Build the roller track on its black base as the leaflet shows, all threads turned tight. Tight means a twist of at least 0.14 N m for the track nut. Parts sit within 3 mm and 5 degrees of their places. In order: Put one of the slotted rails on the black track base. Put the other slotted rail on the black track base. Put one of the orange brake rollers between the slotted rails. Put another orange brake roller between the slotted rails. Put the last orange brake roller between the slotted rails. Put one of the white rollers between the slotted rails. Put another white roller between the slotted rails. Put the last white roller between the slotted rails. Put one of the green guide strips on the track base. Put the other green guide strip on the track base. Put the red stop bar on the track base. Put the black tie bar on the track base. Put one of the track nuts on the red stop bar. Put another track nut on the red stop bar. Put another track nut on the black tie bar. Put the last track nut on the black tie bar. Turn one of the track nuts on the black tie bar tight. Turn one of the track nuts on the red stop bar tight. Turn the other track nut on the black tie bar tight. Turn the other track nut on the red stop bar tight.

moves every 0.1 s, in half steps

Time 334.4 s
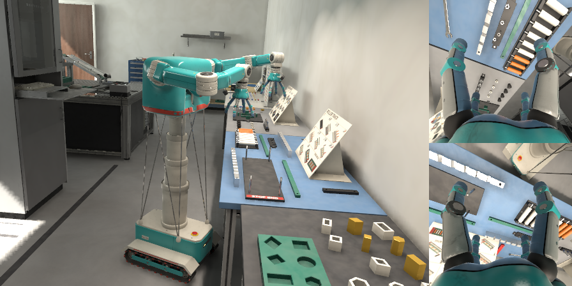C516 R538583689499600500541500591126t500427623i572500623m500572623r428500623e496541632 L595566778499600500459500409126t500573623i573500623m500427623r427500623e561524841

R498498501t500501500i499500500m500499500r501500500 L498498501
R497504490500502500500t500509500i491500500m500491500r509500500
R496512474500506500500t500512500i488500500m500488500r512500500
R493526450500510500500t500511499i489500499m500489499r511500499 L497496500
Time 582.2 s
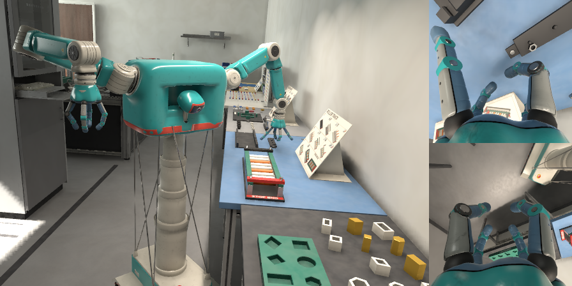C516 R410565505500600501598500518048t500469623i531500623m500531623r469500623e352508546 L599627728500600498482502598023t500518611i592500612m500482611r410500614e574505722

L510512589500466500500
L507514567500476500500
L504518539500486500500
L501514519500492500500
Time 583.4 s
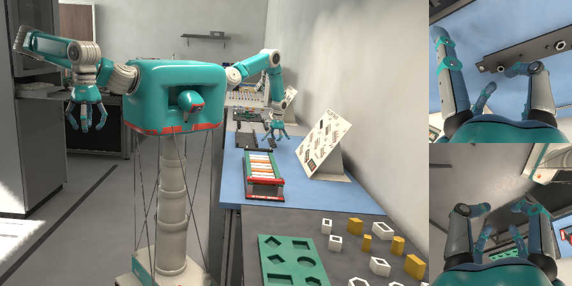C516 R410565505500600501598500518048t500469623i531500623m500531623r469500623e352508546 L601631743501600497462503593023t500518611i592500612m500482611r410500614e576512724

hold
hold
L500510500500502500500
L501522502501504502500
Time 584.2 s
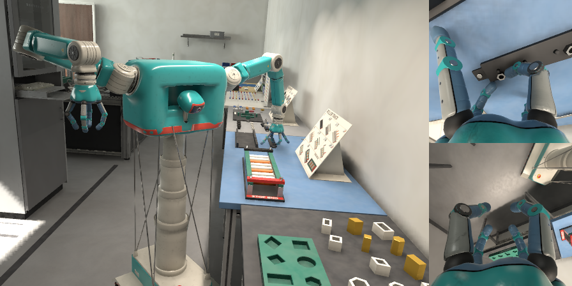C516 R410565505500600501598500518048t500469623i531500623m500531623r469500623e352508546 L601637743500600498464502593023t500518611i592500612m500482611r410500614e579517723

hold
hold
L500498503
hold
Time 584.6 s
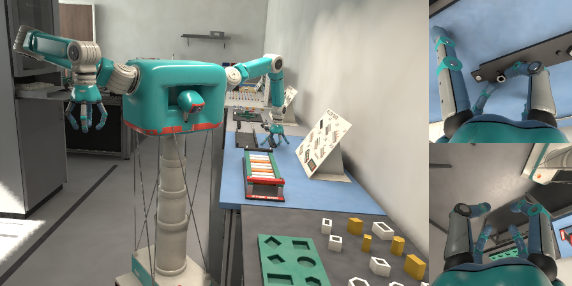C516 R410565505500600501598500518048t500469623i531500623m500531623r469500623e352508546 L601639743500600498464502593023t500518611i592500612m500482611r410500614e580519722

hold
Lt500496500m500504500r494500494
Lt500495500
Lt500495500m500505500
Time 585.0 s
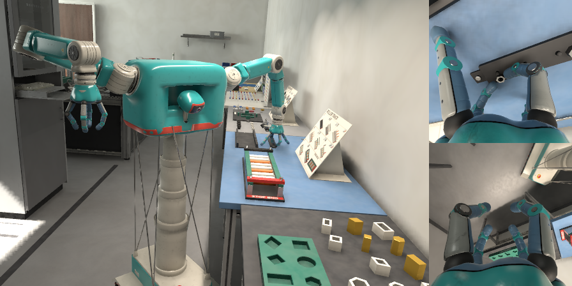C516 R410565505500600501598500518048t500469623i531500623m500531623r469500623e352508546 L601639743500600498464502593017t500515611i592500612m500484611r409500613e580519722

Lt500495500m500505500
Lt500495500m500505500
Lt500495500m500505500
Lt500499498m500502498
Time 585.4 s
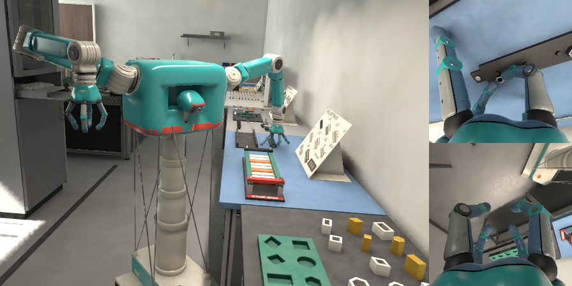C516 R410565505500600501598500518048t500469623i531500623m500531623r469500623e352508546 L601639743500600498464502593009t500510612i592500612m500488612r408500612e580519722

Lt500498497i502500499m500505496r498500498
L499500498i499500501m500506495r501500501
Lt500496498i497500502m500506497r503500502
Li496500503r503500502
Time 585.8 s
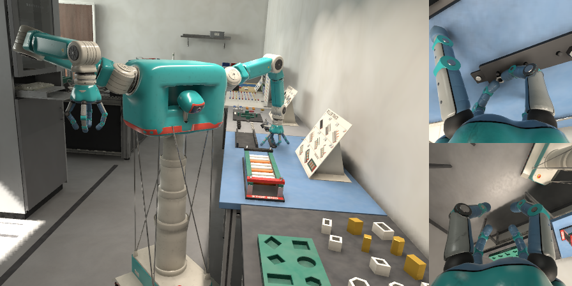C516 R410565505500600501598500518048t500469623i531500623m500531623r469500623e352508546 L601639743500600498464502593008t500511611i591500613m500489610r410500614e580519722

L500500500i496500503r503500502
Li495500504r505500503
hold
Li498500502r505500503
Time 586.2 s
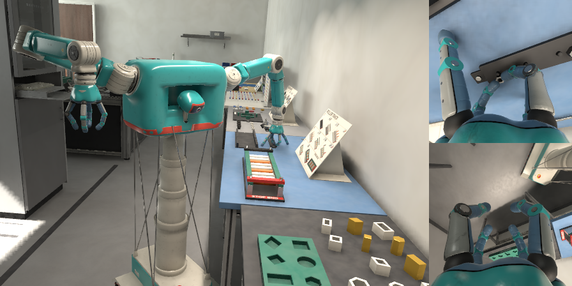C516 R410565505500600501598500518048t500469623i531500623m500531623r469500623e352508546 L601639743500600498464502593008t500510611i586500617m500489611r415500617e580519722

Li500500499r505500503
hold
hold
L500492500
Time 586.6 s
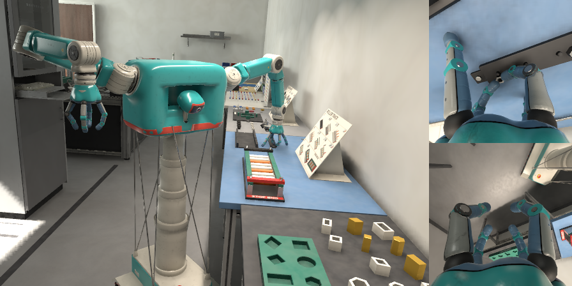C516 R410565505500600501598500518048t500469623i531500623m500531623r469500623e352508546 L601639743500600498464502593008t500510611i583500619m500489611r419500620e580519722

L500484500
L500480500
L500478500
L500464497
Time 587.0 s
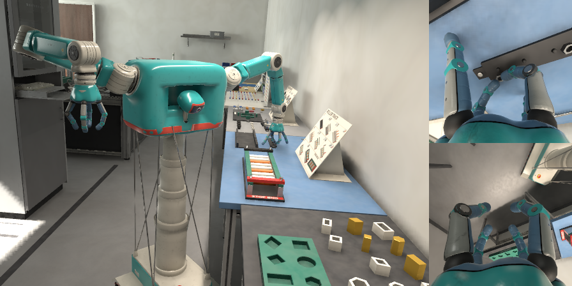C516 R410565505500600501598500518048t500469623i531500623m500531623r469500623e352508546 L601635743500600498464502593008t500510611i583500619m500489611r420500620e578516723

L501450492
L502436476500506500500
L504430455498512501500
L508444430500522500500
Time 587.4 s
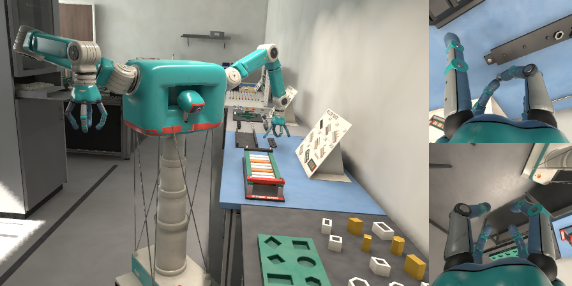C516 R410565505500600501598500518048t500469623i531500623m500531623r469500623e352508546 L601623738500600498468502595008t500510611i583500619m500489611r420500620e572504724

L511464413500532500500
L511482400500536500500
L511490393500538500500
L510492389500538500500
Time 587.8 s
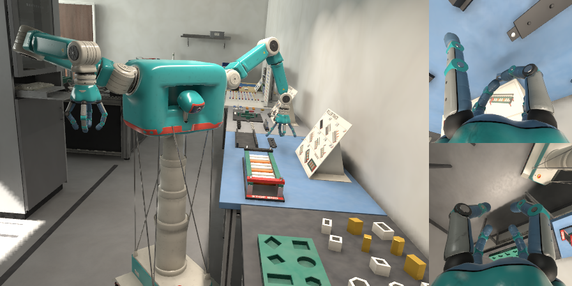C516 R410565505500600501598500518048t500469623i531500623m500531623r469500623e352508546 L603618717499600499493501600008t500510611i583500619m500489611r420500620e573498718

L510492389500536500500
L506492389500536500500
L502492387500538500500e516510488
L497492388500538500500
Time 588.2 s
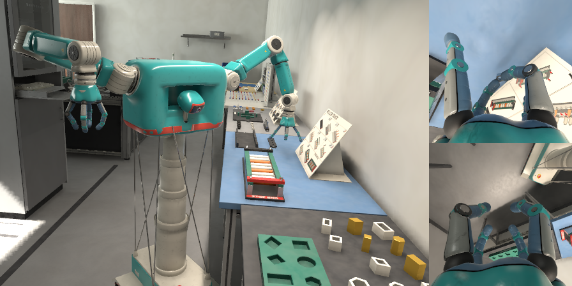C516 R410565505500600501598500518048t500469623i531500623m500531623r469500623e352508546 L604616694499600500521500598008t500510611i583500619m500489611r420500620e576498713

L494494390500536500500
L488494392500536503500
L485494392498534501500
L480494391498532501500
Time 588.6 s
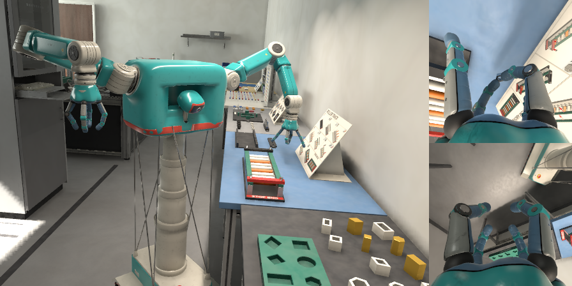C516 R410565505500600501598500518048t500469623i531500623m500531623r469500623e352507546 L602615671499600501546500589008t500510611i583500619m500489611r420500620e581508715

L477494393498532501500
L473492396500534500500
L471494395500534500500e536630478
L466494396500532500500e537616448
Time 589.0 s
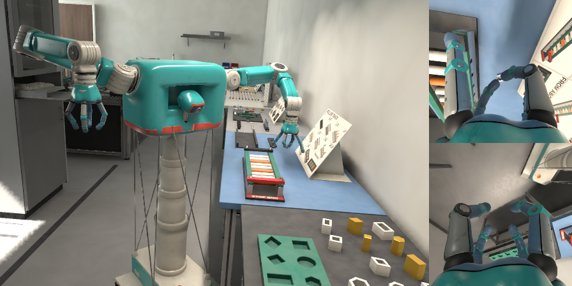C516 R410565505500600501598500518048t500469623i531500623m500531623r469500623e352508546 L597614648499600500566500575007t500510611i583500619m500489611r420500620e588534715

L465494397500532500500e534602428
L461494399498532501500e529586417
L458494402500532503500
L454492403500534500500e521552400
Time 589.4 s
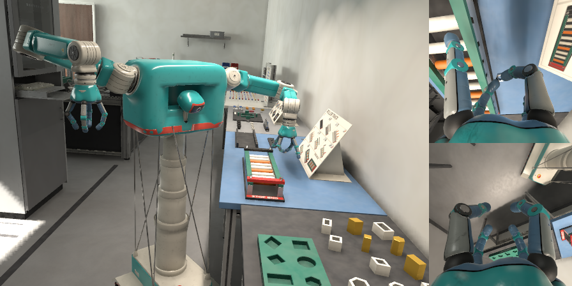C516 R410565505500600501598500518048t500469623i531500623m500531623r469500623e352507546 L589613626499600500582501557008t500510611i583500619m500489611r420500620e595554698

L452494404500534500500e516540397
L448494405498534501500e508536395
L444494407498534501500
L441492409499534498500
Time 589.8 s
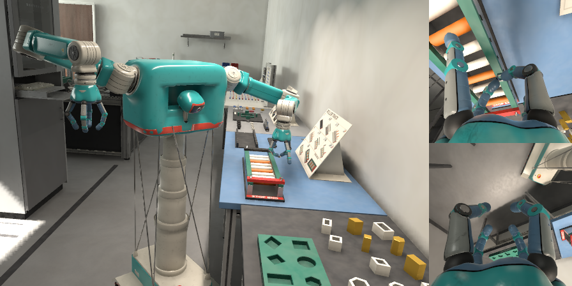C516 R410565505500600501598500518048t500469623i531500623m500531623r469500623e352507546 L578612605498600500594501534008t500510611i583500619m500489611r420500620e597562675

L440492410499534498500
L437492414500534500500
L434494417500534500500
L431494416498534501500
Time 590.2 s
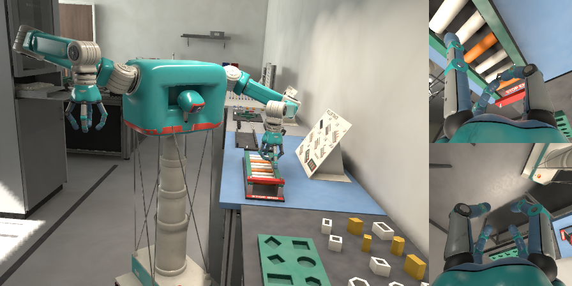C516 R410565505500600501598500518048t500469623i531500623m500531623r469500623e352507546 L564611586499600501600501509008t500510611i583500619m500489611r420500620e593565653

L431494416498534501500
L433492418499534498500
L434494420499532498500
L445500431497528500500
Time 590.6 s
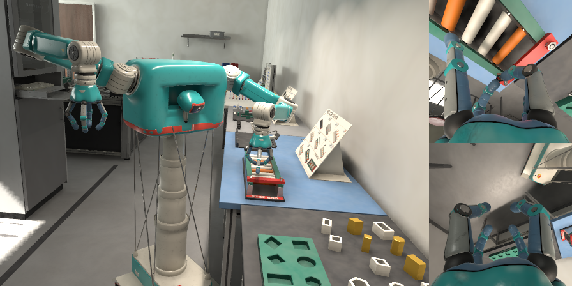C516 R410565505500600501598500518048t500469623i531500623m500531623r469500623e352507546 L550610568499600501599501484008t500510611i583500619m500489611r420500620e584565632

L458510449498524501500
L477522472
L490528490
L496518498
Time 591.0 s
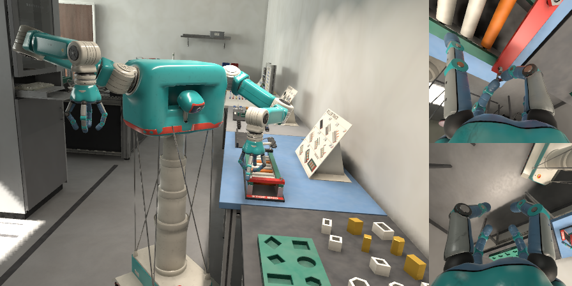C516 R410565505500600501598500518048t500469623i531500623m500531623r469500623e352507546 L544614561499600501596502473008t500510611i583500619m500489611r420500620e578566625

L498506501499500498500
hold
hold
hold
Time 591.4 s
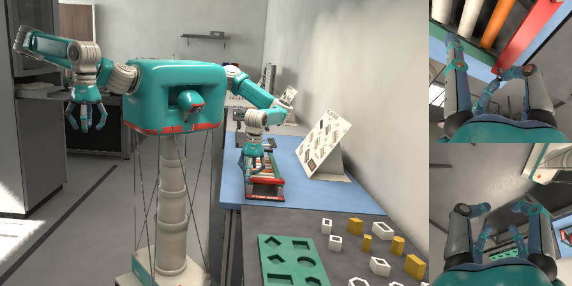C516 R410565505500600501598500518048t500469623i531500623m500531623r469500623e352507546 L544615561499600500596501473008t500510611i583500619m500489611r420500620e578566625

hold
L501496502
Lm500506496r501500500
hold
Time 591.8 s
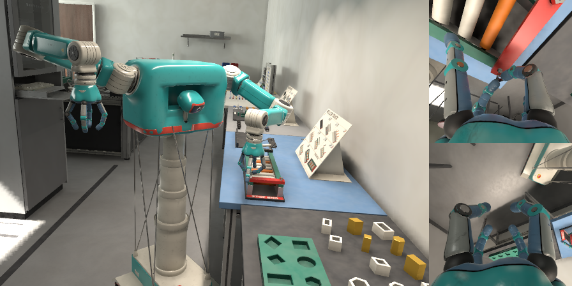C516 R410565505500600501598500518048t500469623i531500623m500531623r469500623e352507546 L544615561499600500596501473008t500510611i583500619m500489611r420500620e578566625

hold
L500498503
L500502503502500499500
L500506503
L500506503
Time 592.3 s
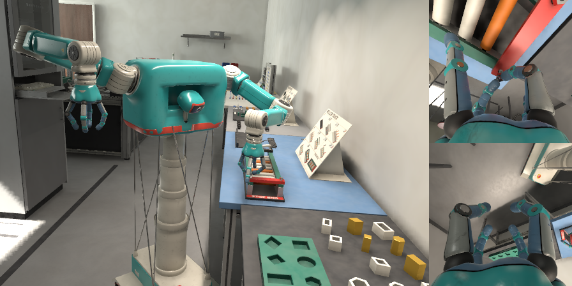C516 R410565505500600501598500518048t500469623i531500623m500531623r469500623e352507546 L544616561500600501596501473008t500510611i583500619m500489611r421500620e578566625

L500506503
L498510501
L498508501
hold
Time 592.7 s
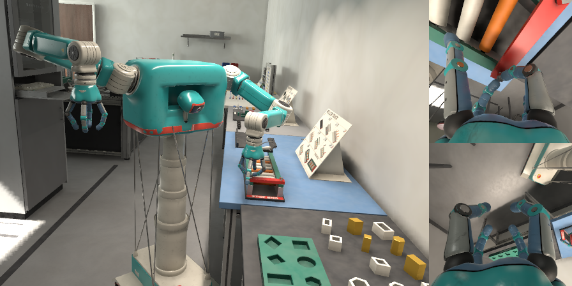C516 R410565505500600501598500518048t500469623i531500623m500531623r469500623e352507546 L544618561500600501596501473008t500511611i583500619m500489611r421500620e577567625

hold
Lt500498499i502500499m500503498
Lt500500501i501500500m500501500
Lt500502500m500498500
Lt500503500m500497500
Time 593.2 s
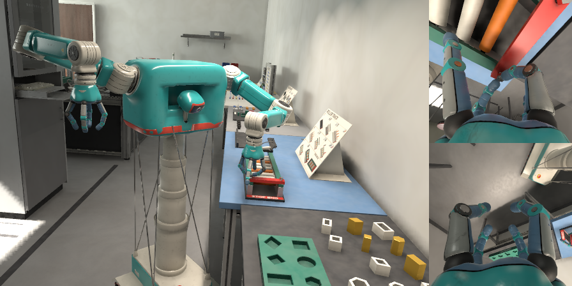C516 R410565505500600501598500518048t500469623i531500623m500531623r469500623e352507546 L544618561500600501596500473008t500511612i583500619m500489611r421500620e577567625

Lt500505500i499500500m500495500
Lt500507500i503500498m500494500r495500497
Lt500505500i508500494r490500494
Li510500492r490500494
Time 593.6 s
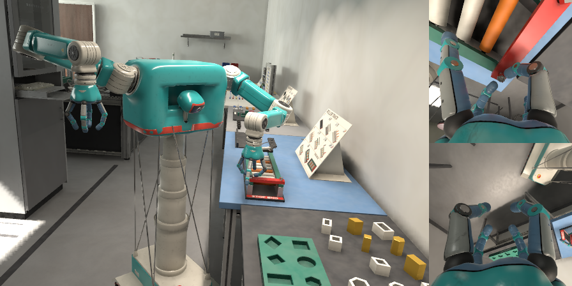C516 R410565505500600501598500518048t500469623i531500623m500531623r469500623e352507546 L544618561500600501596501473021t500518612i586500617m500483611r416500617e577567625

Li509500493r491500494
Li507500495r493500494
Lr494500495
hold
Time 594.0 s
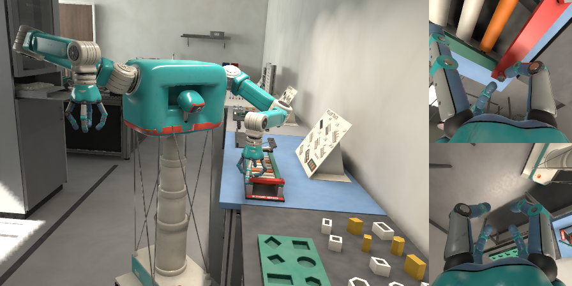C516 R410565505500600501598500518048t500469623i531500623m500531623r469500623e352507546 L544618561500600501596501473023t500519612i596500609m500482611r407500611e577567625

Lr498500499
Li501500499r498500499
hold
L498490501i502500498
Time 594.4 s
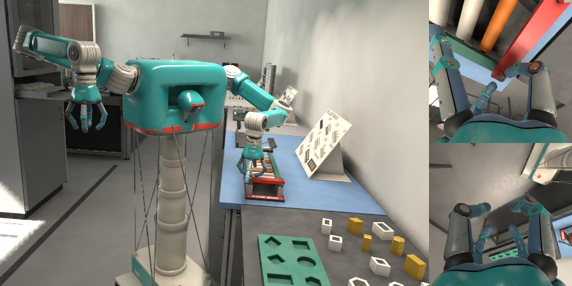C516 R410565505500600501598500518048t500469623i531500623m500531623r469500623e352507546 L544618561500600501596501473023t500519612i595500610m500482611r403500608e577567625

L498478501
L498464501
L498454501
L500454500
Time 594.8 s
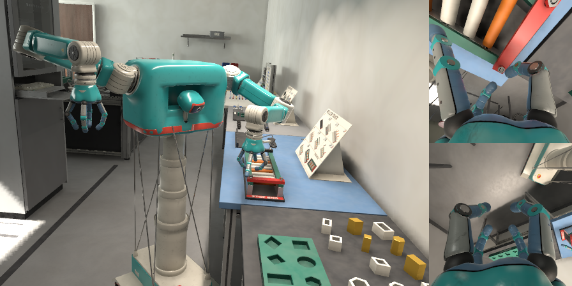C516 R410565505500600501598500518048t500469623i531500623m500531623r469500623e352507546 L544610561500600501596500473023t500519612i595500610m500482611r403500608e578564625

L500462500
L498476501
L498488501
hold
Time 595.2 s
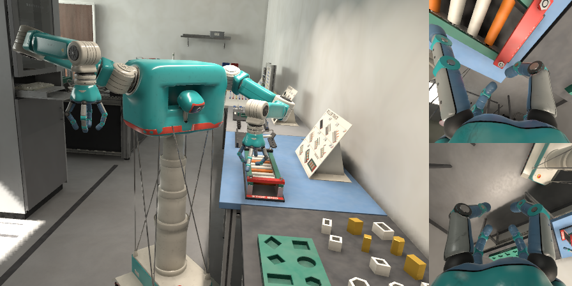C516 R410565505500600501598500518048t500469623i531500623m500531623r469500623e352507546 L544606561500600501596501473023t500519612i595500610m500482611r403500608e579562624

hold
hold
B500500494
B500500483
B500500468
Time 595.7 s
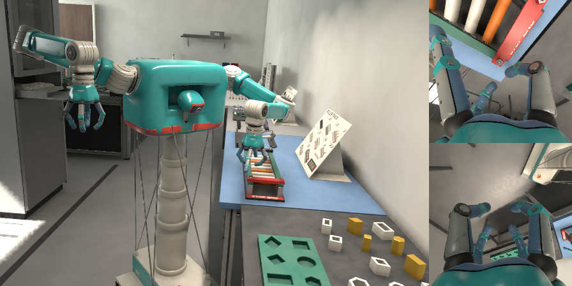C516 R407565506500600501599500515048t500469623i531500623m500531623r469500623e350507548 L542607559500600501596501470023t500519612i595500610m500482611r403500608e579562622

R495496504 B500499455
L497498500 B500498446
R497498500 L499498498500502500500 B500496437
L499498498 B500495430
